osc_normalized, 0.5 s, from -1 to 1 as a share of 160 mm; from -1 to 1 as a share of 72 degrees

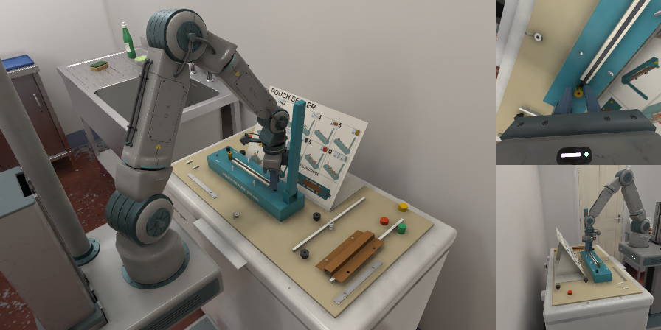R 478 28 95, 0 0 -100, 78 62 0, 25. Base. Camera -73 -601 764, 48 66 -58, 78 -62 -6

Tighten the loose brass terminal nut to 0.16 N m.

[0.001, -0.003, 0.002, 0.001, 0.001, 0.780, 0.55, 0.000, 0.000, 0.000]
